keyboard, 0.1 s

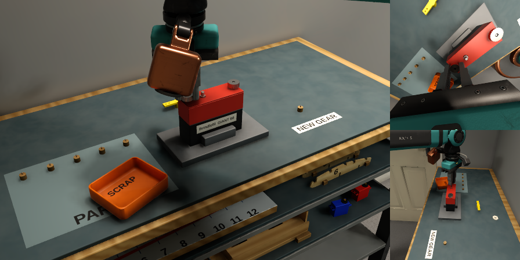R -23 387 693, 0 100 0, 100 0 0, 21. Camera 520, -1 56 83, 100 2 0

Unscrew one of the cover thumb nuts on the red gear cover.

> q12 x5
